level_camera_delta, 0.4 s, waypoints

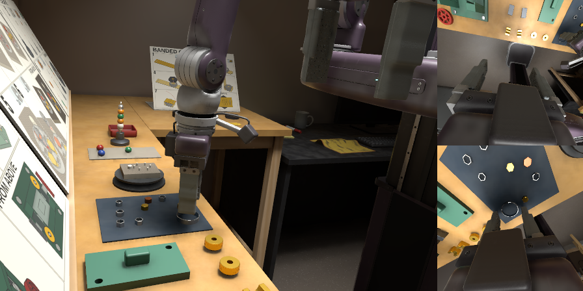R -23 262 553, 0 100 0, 6 0 100, 48. L 127 17 336, 0 100 0, -37 0 93, 94. Base. Camera 304, 3 28 96, 99 -10 0

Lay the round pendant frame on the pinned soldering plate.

R500510501500517499500 L499500500500500500500 B500500500
